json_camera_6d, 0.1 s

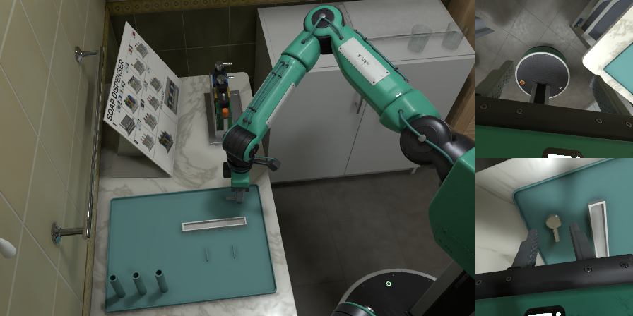R 7 91 1326, -1 61 79, 0 79 -61, 44. L 142 357 752, 0 61 79, -56 -65 50, 110. Base. Camera 1175, 0 -61 -79
{"right": {"position": [0.007, 0.091, 1.326], "rotation": [1.000, 0.005, 0.006, 0.000, 0.793, -0.609], "gripper": 0.044}, "left": {"position": [0.142, 0.357, 0.752], "rotation": [-0.825, 0.450, -0.342, -0.565, -0.654, 0.503], "gripper": 0.110}, "base": [0.000, 0.000, 0.000]}

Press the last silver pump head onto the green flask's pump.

{"right": {"position": [0.007, 0.105, 1.345], "rotation": [1.000, 0.005, 0.005, -0.001, 0.793, -0.609], "gripper": 0.044}, "left": {"position": [0.142, 0.357, 0.752], "rotation": [-0.825, 0.450, -0.342, -0.565, -0.653, 0.504], "gripper": 0.110}, "base": [0.000, 0.000, 0.000]}
